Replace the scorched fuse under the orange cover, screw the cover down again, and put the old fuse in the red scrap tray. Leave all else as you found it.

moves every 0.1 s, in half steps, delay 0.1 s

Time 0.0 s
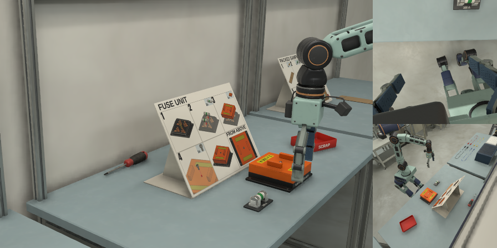C517 R571608511501600500538500592138e656517514

hold
R500496500
R500488500e500488500
R500476500e500474500
R500466500e500464500
R500456500e500460500
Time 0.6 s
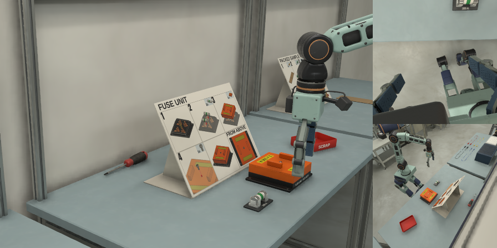C517 R571604512501600500538500592138e656514514

R500446500e502458500
R500452500e502460500
R500458500e500460500
R500462500e498460500
R500460500e500460500
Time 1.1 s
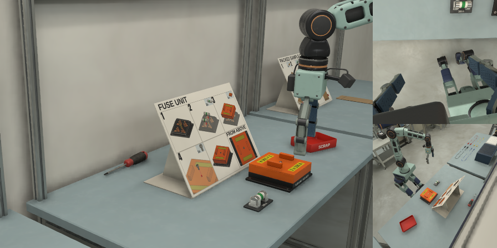C517 R571591512501600500538500592138e656503514

R500462500e500460500
R500462500e500460500
R500460500e500458500
R500460500e500458500
R500462500e500460500
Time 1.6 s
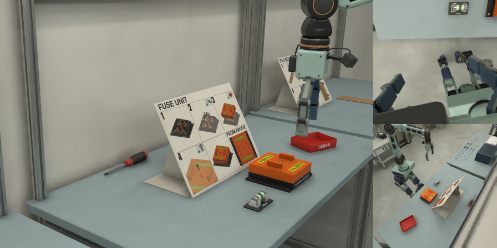C517 R571580512501600500538500592138e656492514

R500460500e500462500
R500460500e500460500
R500464500e500460500
R500460500e500458500
R500464500e500458500
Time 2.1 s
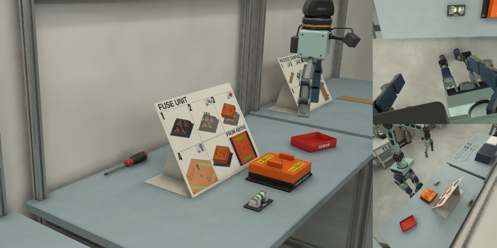C517 R571569512501600500538500592138e656481514

R500472500e498460500
R500486500e498476500
hold
hold
hold
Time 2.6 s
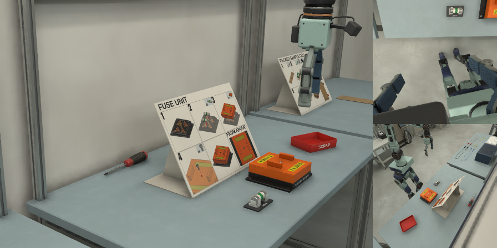C517 R571564512501600500538500593138e656473514

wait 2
B502501499
B510503494
B522506487
B535510481
B545512476
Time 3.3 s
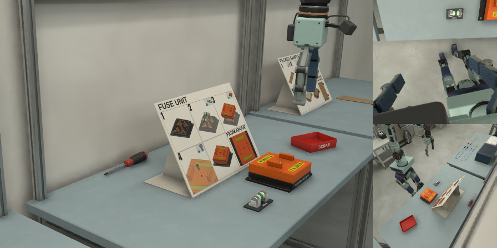C517 R567564514500600500540500592138e651473515

B553514471
B558516468
B560516467
B559516467
B556515469
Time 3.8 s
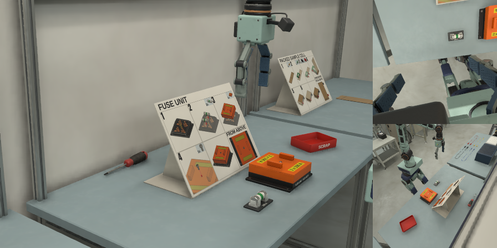C517 R538564531501600500550500587138e622473522

B552514471
B543511476
B533509481
B522506488
B510503494
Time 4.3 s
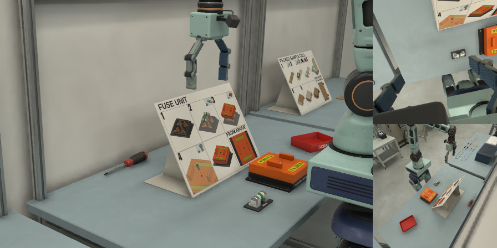C517 R513564549501600499558500581138e596473532

hold
hold
hold
hold
hold
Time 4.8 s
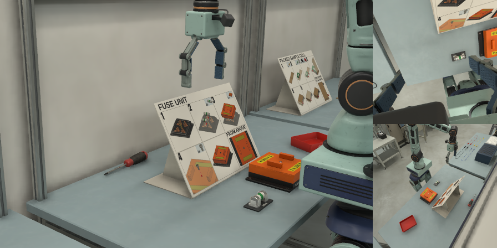C517 R512564551501600499559500581138e594473533

hold
R493500510500506500460
R483502521498514502460
R467504540496526504460
R456506553496536506460
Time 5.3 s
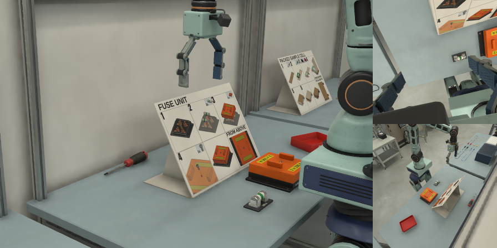C517 R510564553500600499563501578132e592473534

R447508565496544506460
R441506570495548508460
R441506570495548510460
R443506570497548510469
R441506572499548510500
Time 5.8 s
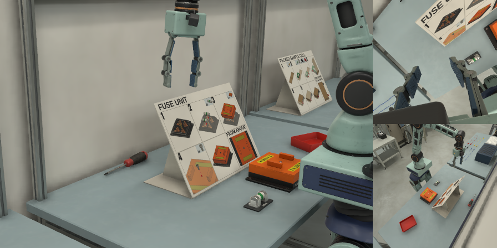C517 R495566570494600495589508546063e579477541

R441506570499548510500
R443508570499548510500
R443510572501548510500
R449516573501546510500
R455524575501544508500
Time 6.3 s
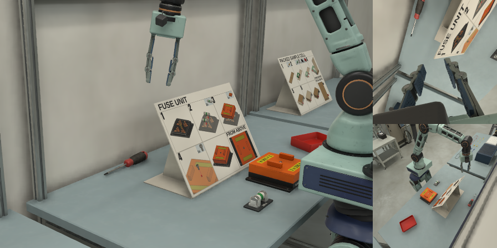C517 R479568590485599499599515501046e565484549

R462538582502544504500
R470550584502542502500
R476558583502538502500
R481562579502534502500
R486572565502528502500
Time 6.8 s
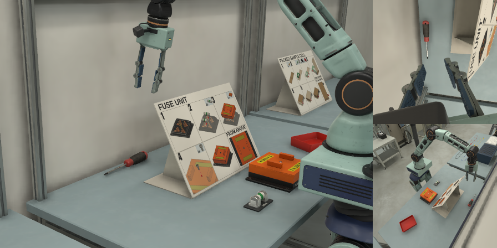C517 R469579611483598506591518462046e552495558

R490582553502520502500
R495590544502512502500
R497594538502508500500
R498600536502506500500
R498600536502506500500
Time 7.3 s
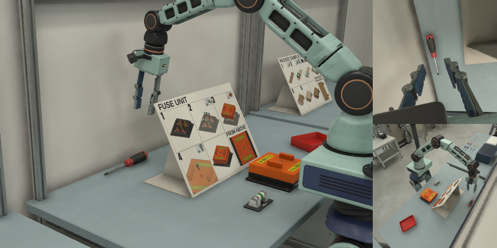C517 R466602626484598510582518446046e542509566

R498590532502506502500
R496584526500504502500
R495570520500502502500
R495556514
R496536506
